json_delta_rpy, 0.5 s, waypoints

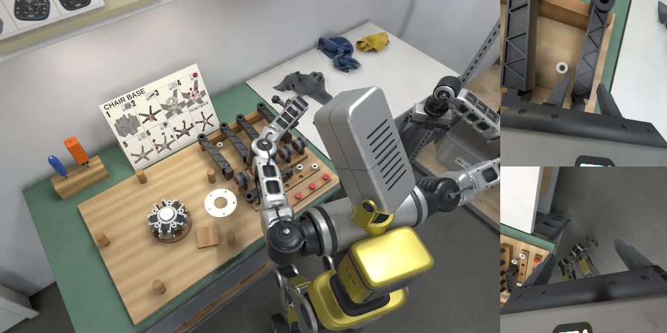R 300 -380 257, 0 0 -100, -57 -82 0, 110. L 628 -15 95, 42 7 -91, 31 -95 7, 52. Base. Camera -231 401 1124, 55 -18 -81, -31 -95 -1

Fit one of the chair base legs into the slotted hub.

{"right": {"position": {"x": 0.1, "y": 0.1, "z": 0.1}}, "left": {"position": {"x": -0.4, "y": -0.7, "z": -25.9}, "rotation": {"roll": -0.1, "pitch": 0.1, "yaw": -0.1}}}
